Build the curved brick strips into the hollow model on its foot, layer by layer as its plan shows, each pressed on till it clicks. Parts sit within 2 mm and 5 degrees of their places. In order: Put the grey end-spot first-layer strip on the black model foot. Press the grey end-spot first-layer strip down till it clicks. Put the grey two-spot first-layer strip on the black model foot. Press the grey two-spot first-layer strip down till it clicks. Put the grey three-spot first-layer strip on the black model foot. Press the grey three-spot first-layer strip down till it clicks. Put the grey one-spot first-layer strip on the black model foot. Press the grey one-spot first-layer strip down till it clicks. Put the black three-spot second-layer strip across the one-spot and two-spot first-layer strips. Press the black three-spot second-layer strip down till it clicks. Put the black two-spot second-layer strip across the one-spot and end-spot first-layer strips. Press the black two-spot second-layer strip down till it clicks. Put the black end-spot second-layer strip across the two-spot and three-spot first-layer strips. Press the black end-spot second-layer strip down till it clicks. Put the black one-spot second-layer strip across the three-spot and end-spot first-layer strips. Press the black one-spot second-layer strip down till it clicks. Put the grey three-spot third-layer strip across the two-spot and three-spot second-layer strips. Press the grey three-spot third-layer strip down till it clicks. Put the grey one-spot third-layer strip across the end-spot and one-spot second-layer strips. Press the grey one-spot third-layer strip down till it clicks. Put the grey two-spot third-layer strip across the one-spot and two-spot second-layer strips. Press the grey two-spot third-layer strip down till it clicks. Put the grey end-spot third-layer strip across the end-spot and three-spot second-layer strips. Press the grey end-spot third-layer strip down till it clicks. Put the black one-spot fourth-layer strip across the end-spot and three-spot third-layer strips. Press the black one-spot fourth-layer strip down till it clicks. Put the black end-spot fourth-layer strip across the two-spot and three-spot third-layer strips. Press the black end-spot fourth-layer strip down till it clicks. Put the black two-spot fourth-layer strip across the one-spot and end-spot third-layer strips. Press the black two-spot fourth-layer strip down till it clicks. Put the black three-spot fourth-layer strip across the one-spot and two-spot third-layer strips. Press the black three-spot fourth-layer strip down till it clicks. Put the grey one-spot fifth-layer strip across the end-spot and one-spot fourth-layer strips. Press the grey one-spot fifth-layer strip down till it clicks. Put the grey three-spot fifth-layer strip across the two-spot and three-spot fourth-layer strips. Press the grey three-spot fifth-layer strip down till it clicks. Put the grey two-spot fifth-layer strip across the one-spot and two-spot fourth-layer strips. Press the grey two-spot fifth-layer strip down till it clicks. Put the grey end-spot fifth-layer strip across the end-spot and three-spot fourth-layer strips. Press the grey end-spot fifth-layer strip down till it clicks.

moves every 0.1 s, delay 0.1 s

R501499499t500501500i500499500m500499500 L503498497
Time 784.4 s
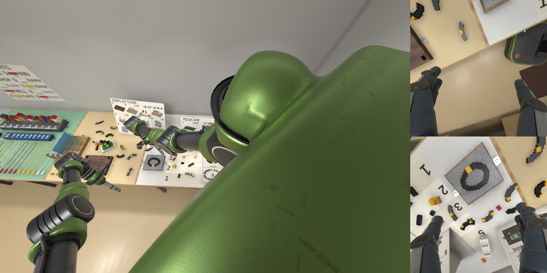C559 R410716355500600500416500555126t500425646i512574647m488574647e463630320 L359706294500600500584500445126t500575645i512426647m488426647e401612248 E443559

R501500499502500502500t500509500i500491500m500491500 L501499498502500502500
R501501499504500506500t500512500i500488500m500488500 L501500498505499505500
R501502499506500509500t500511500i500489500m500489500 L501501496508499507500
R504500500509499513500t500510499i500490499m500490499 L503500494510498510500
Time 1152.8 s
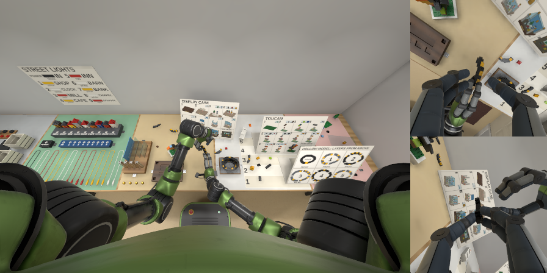C559 R498698332483499598514401501005t500489646i512511647m488511646e574653227 L496683343498600499586502551033t500525646i512476647m488476646e449655260 E500559

L500514499500502500500
L501521499
L501522499500502500500
L500522499500503500500
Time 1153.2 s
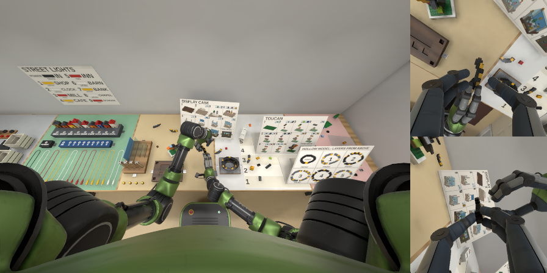C559 R498698332482499598513401501005t500489645i512511647m488511646e574653227 L496687343498600498587503549033t500525646i512476647m488476646e448656259 E500559

L500521499
L500518499501502500500
L500514499501502499500
hold
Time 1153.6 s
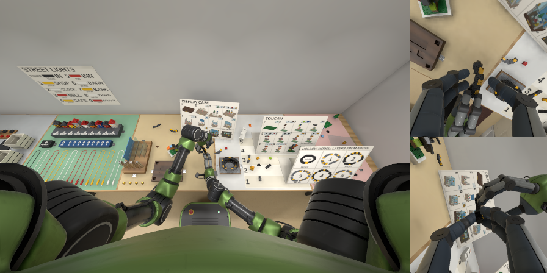C559 R498698332482499598513401501005t500489645i512511647m488511646e574653227 L496694343498600499588503547033t500525646i512476647m488476646e448656258 E500559

hold
L500501499500500500500
L500500499
hold
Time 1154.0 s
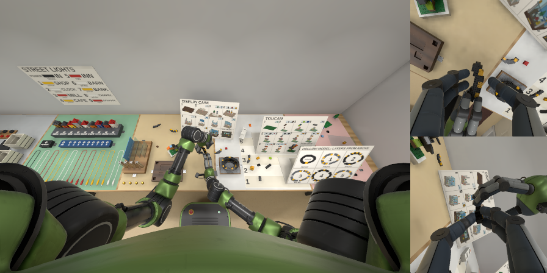C559 R498698332482499598513401501005t500489645i512511647m488511646e574653227 L496696343498600499589502546033t500525646i512476647m488476646e448656257 E500559

hold
Lt500494499i500506499m500504500
hold
Lt500494500i500506500m500504501
Lt500495500i500505500m500504500
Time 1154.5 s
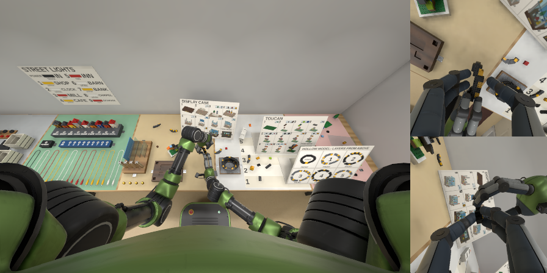C559 R498698332482499598513401501005t500489645i512511647m488511646e574653227 L496696343498600499589502546026t500522645i512479647m488478646e448656258 E500559

Lt500496500i500505500m500505500
Lt500495500i500505500m500506500
Lt500495500i500502500m500505500
Lt500501500i500500499m500505500
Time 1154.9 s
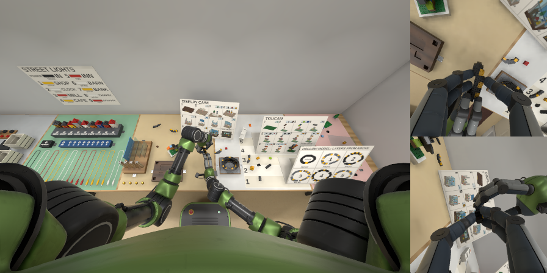C559 R498698332482499598513401501005t500489645i512511647m488511646e574653227 L496696343498600499589502546016t500517646i512484647m488483647e448656258 E500559

Lt500497499i500504499m500502499
Lt500495498i500506498m500503498
Li500505499
Lm500503499
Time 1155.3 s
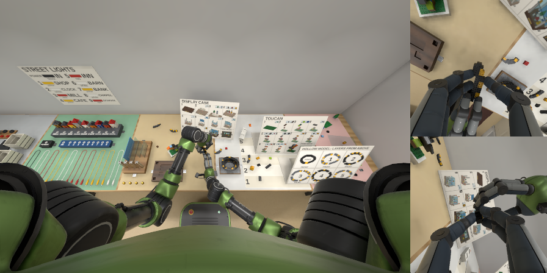C559 R498698332482499598513401501005t500489645i512511647m488511646e574653227 L496696343498600499589502546015t500517646i512484647m488484647e448656258 E500559

hold
hold
Rt500504499i500497499m500497499
Rt500501500i500499500m500499500
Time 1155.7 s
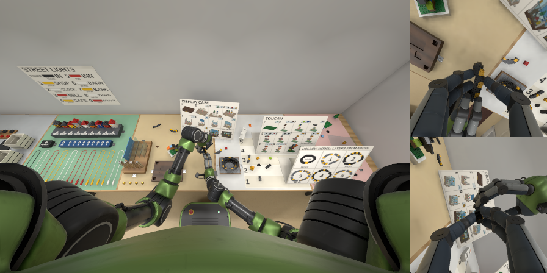C559 R498698332482499598513401501005t500489645i512511647m488511646e574653227 L496696343498600499589502546015t500516646i512484647m488484647e448656258 E500559

Rt500498500i500502500m500502500
Rt500497500i500503500m500503500
Rt500496500i500504500m500504500
Rt500493500i500507500m500507500
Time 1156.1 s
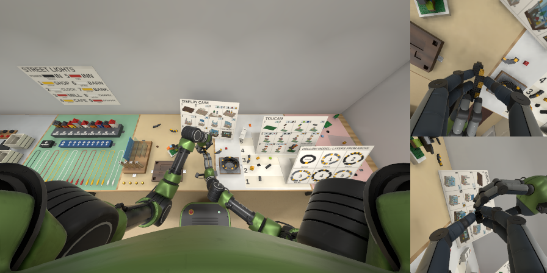C559 R498698332482499598513401501010t500486646i512513647m488514646e574653227 L496696343498600499589502546015t500516646i512484647m488484647e448656258 E500559

Rm500505500
Ri500503499m500502500
hold
hold
hold
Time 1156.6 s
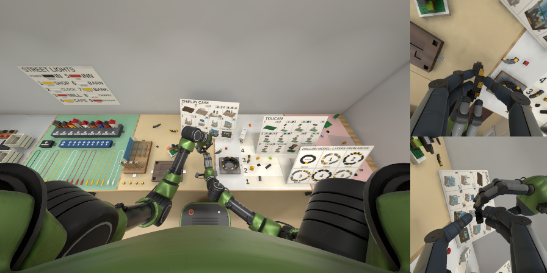C559 R498698332482499598513401501021t500480646i512518646m488518646e574653227 L496696343498600499589502546015t500516646i512484647m488484647e448656258 E500559

R500500498
R501500496m500501500
R501500492
R502500484
R504500475
R506500466
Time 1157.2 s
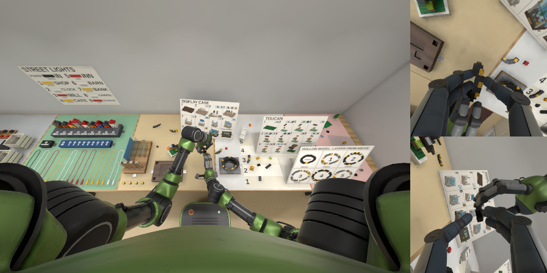C559 R499698330482499598513401501021t500480646i512518646m488519646e576652226 L496696343498600499589502546015t500516646i512484647m488484647e448656257 E500559

R507499460
R507500460
R507500466
R504499476
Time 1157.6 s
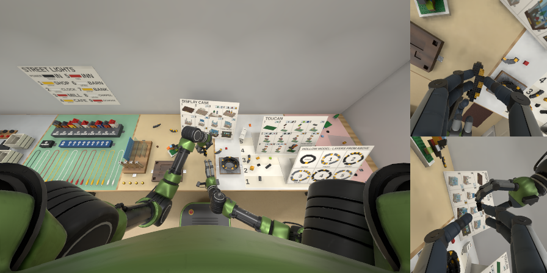C559 R501698318482499598513401501022t500480646i512518646m488519646e585650228 L496696343498600499589502546015t500516646i512484647m488484647e448656258 E500559

hold
R500499494
hold
hold
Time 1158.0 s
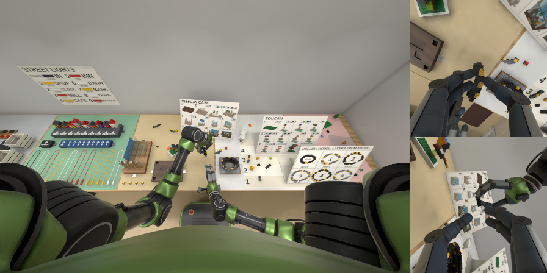C559 R502698313482499598513401501022t500480646i512518646m488519646e589649231 L496696343498600499589502546015t500516646i512484647m488484647e448656258 E500559

R505495509502501493500
R512490522503502485500
R522483537504503475500
R530480547503504468500
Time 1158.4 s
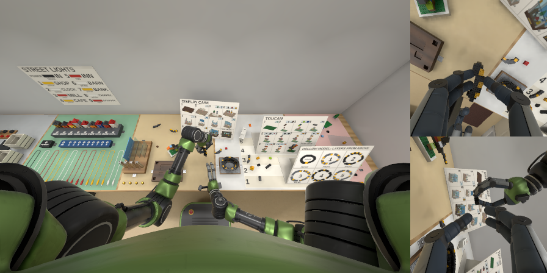C559 R504696317483498599504400499022t500480646i512518646m488519646e588649229 L496696343498600499589502546015t500516646i512484647m488484647e448656258 E500559

R541480553500505462500
R551481555496506458500
R562486551490506458500
R569489545486505460500
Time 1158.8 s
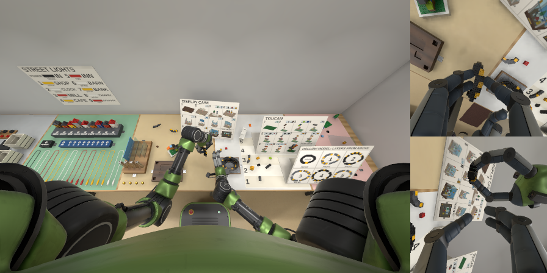C559 R518690334488504599462407500022t500480646i512518646m488519646e579650220 L496696343498600499589502546015t500516646i512484647m488484647e448656258 E500559

R576494535481505463500
R580496526478504466500
R583498515475504470500
R584499505473503474500
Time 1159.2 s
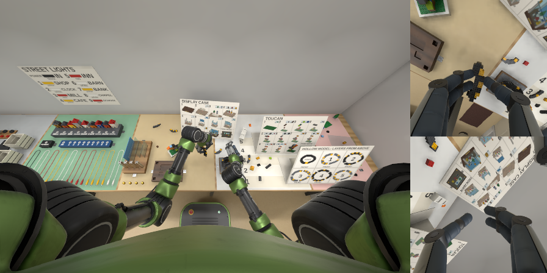C559 R543689346499528596429432519022t500480646i512518646m488519646e566652216 L496696343498600499589502546015t500516646i512484647m488484647e448656258 E500559

R584500495471503478500
R583501485470502481500
R580500476469501484500
R578500467469500487500
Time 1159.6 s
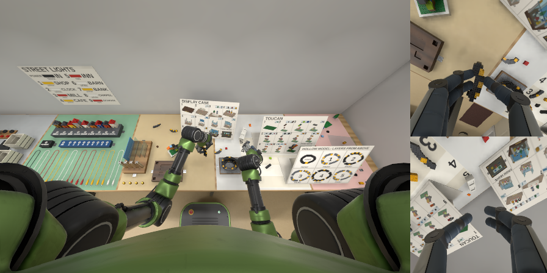C559 R570690344511556582416461537022t500480646i512518646m488519646e555653218 L496696343498600499589502546015t500516646i512484647m488484647e448656257 E500559

R573498459469500491500
R569497452469499493500
R564495445469499496500
R559493440470498499500
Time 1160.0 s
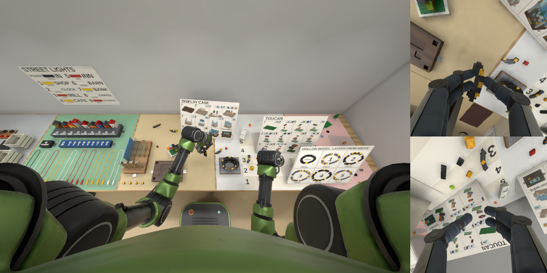C559 R594690331516579559412484545022t500480646i512518646m488519646e547654223 L496696343498600499589502546015t500516646i512484647m488484647e448656257 E500559

R553491434471497501500
R547489430471496504500
R540487427472496505500
R534485426474495507500
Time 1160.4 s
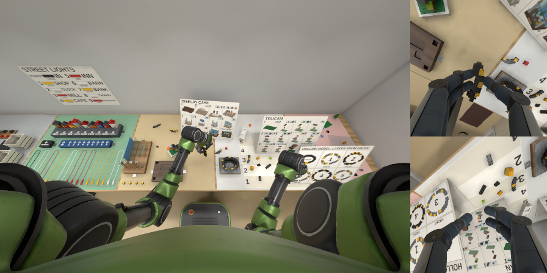C559 R612688309512594531410497544022t500480646i512518646m488519646e543655228 L496696343498600499589502546015t500516646i512484647m488484647e448656257 E500559

R526486431477495508500
R520486439481496508500
R513488453485497506500
R508491465490498504500
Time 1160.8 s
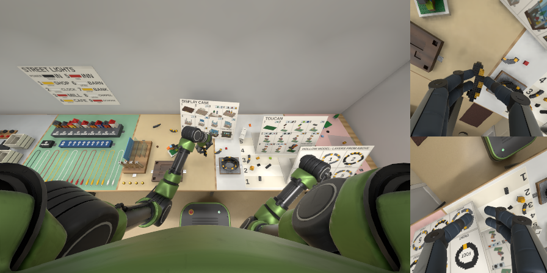C559 R620683287503600507408499540022t500480646i512518646m488519646e542656234 L496696343498600499589502546015t500516646i512484647m488484647e448656257 E500559

R504494479494498502500
R501497489497499501500 L500500499500501500500
L505503497500506500500
L511506493500514500500
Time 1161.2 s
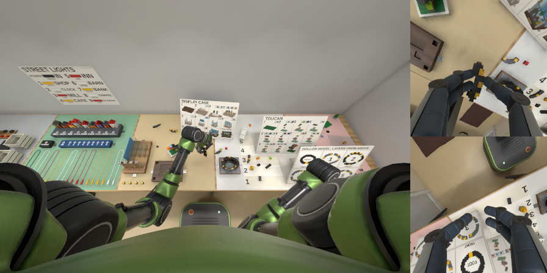C559 R621682280500600501408499538022t500480646i512518646m488519646e542656236 L496696343498600499589502545015t500516646i512484647m488484647e448656258 E500559

L520511489501524499500
L526514485501532499500
L532518483501538499500
L536520481501542499500
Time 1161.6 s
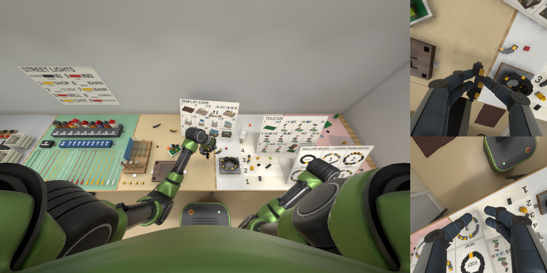C559 R621682280500600500408500538022t500480646i512518646m488519646e542656236 L503699339498600500598502520015t500516646i512484647m488484647e449656259 E500559

L538521480501545499500
L538521480501546499500
L538520480501546499500
L538520480501545500500
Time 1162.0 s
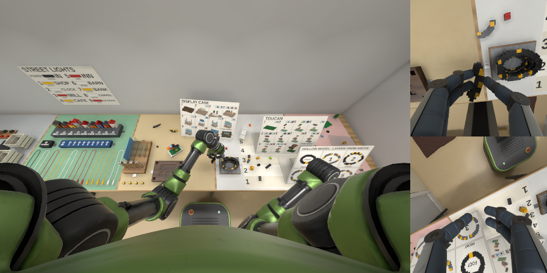C559 R621682280500600500408500538022t500480646i512518646m488519646e542656236 L515707333499600502595502470015t500516646i512484647m488484647e453654263 E500559

L539520480501545500500
L539521480501545500500
L538521479501546501500
L537520480501545501500
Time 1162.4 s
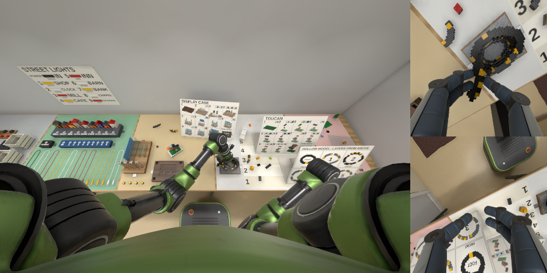C559 R621682280500600500408500538022t500480646i512518646m488519646e542656236 L528714327499600504568503427015t500516646i512484647m488484647e461651269 E500559

L533518481501541501500
L529515484501535501500
L521512487500527501500
L515508491500519500500
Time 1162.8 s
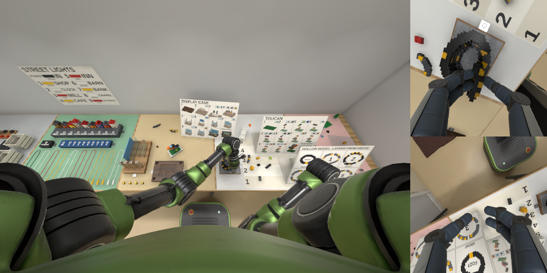C559 R621682280500600500408500538022t500480646i512518646m488519646e542656236 L539720321500600506529505404015t500516646i512484647m488484647e472646275 E500559

L508504494500511500500
R499499499
hold
L499500499
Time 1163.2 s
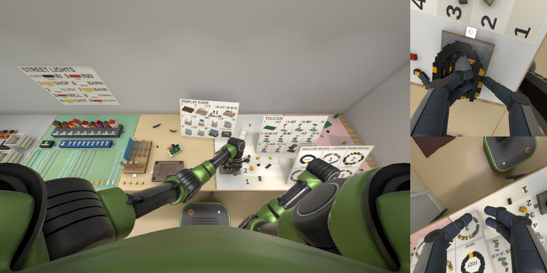C559 R621682280500600500408500538022t500480646i512518646m488519646e542656236 L542722320500600506516505401015t500516646i512484647m488484647e477644277 E500559

hold
hold
L499500500500500502500
L499501501500500504500
L499501501500500506500
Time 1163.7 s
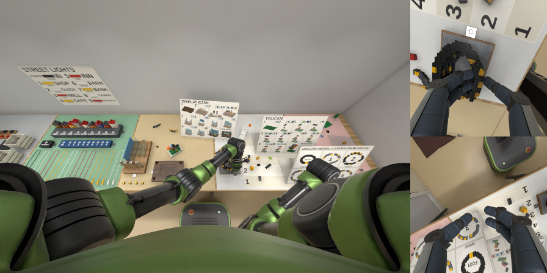C559 R621682280500600500408499538022t500480646i512518646m488519646e542656236 L542722320499600506516506401015t500516646i512484647m488484647e477643277 E500559

L500502501500500506500
L500502500500500505500
L500502499500500504500
L501500499
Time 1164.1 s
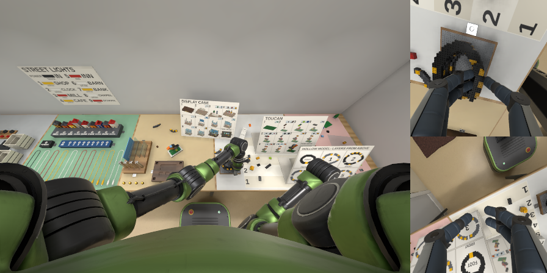C559 R621682280500600500408500538022t500480646i512518646m488519646e542656236 L542723320493600505515506401015t500516646i512484647m488484647e481641280 E500559

L501500499
L501499499500500499500
L500499499500500498500
L499500499500500496500
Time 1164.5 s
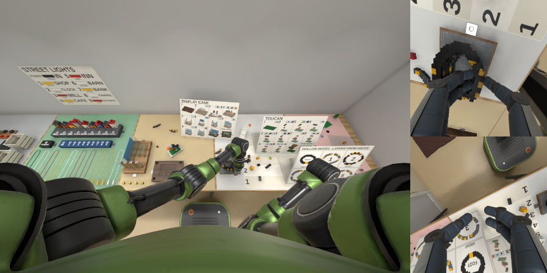C559 R621682280500600500408500538022t500480646i512518646m488519646e542656236 L542723320492600505515506401015t500516646i512484647m488484647e483639280 E500559

L499500499501500494500
L498501499501500493500
L498501499501500494500
L498501500500500496500
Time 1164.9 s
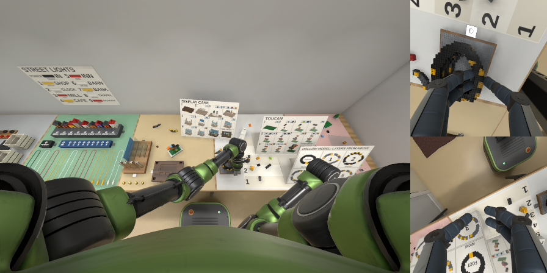C559 R621682280500600500408500538022t500480646i512518646m488519646e542656236 L542723320498600506516506401015t500516646i512484647m488485647e480642279 E500559

L498502500
L499503501
hold
L499502500
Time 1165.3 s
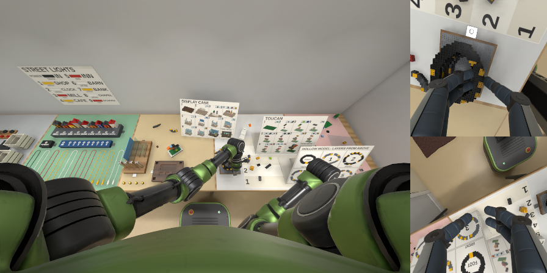C559 R621682280500600500408499538022t500480646i512518646m488519646e542656236 L542724321500600505516505401015t500516646i512484647m488485647e478642278 E500559

L499501500
hold
hold
hold
Lt500497499i500502499m500501499
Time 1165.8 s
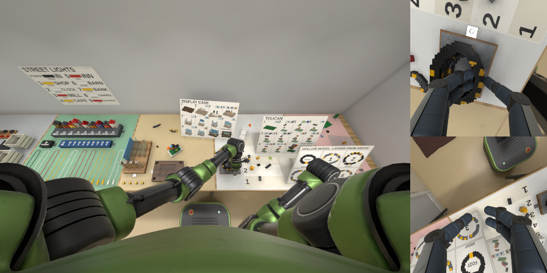C559 R621682280500600500408500538022t500480646i512518646m488519646e542656236 L542725321500600505516505401015t500517646i512484647m488484646e479642279 E500559

Lt500499500i500499500m500499500
Lt500501500i500498500m500498500
Lt500503500i500497500m500497500
L499500499t500504500i500496500m500496500
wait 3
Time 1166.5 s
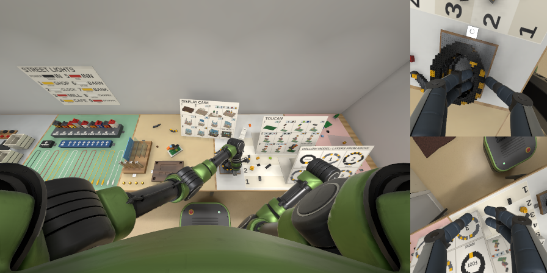C559 R621682280500600500408500538022t500480646i512518646m488519646e542656236 L542725321500600506516505401023t500521646i512480647m488481647e479642279 E500559

L499498499
L499495499
L499492499
L499489499
L499489499
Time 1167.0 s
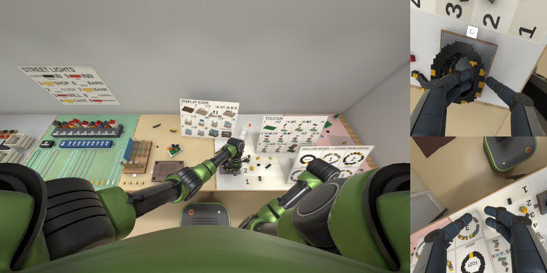C559 R621682280500600500408500538022t500480646i512518646m488519646e542656236 L542724321500600505516505401024t500521646i512480647m488480647e478642279 E500559

L500491499
L498494499
L494497498
L492499497
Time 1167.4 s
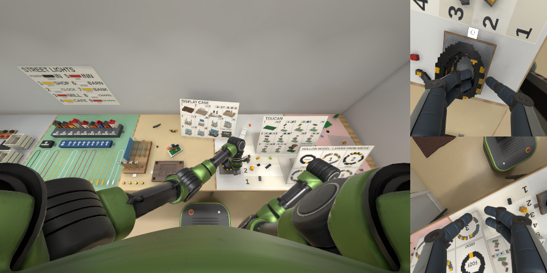C559 R621682280500600500408500538022t500480646i512518646m488519646e542656236 L542721321500600506516505401024t500521646i512480647m488480647e478643278 E500559

hold
hold
hold
hold
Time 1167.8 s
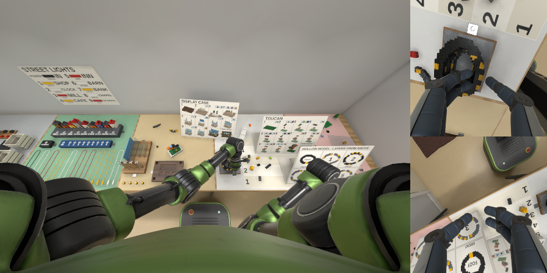C559 R621682280500600500408500538022t500480646i512518646m488519646e542656236 L540721320500600505516505401024t500521646i512480647m488480647e476644277 E500559

L500499494
L501499490
L501500488
L501501489
L500504493
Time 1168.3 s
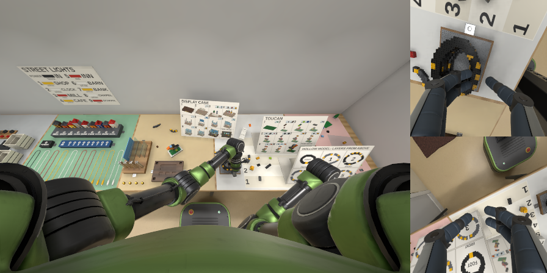C559 R621682280500600500408500538022t500480646i512518646m488519646e542656236 L541721318500600505516505401024t500521646i512480647m488480647e475645275 E500559

L499506496
L499510499
L499513499
L499516498
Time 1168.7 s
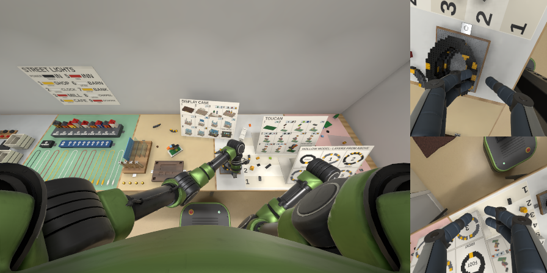C559 R621682280500600500408500538022t500480646i512518646m488519646e542656236 L541722317500600506516506401024t500521646i512480646m488481646e476645275 E500559

L499518497i500499501m500498502
Li500498502
L499515496
L499509496i500496503m500496504
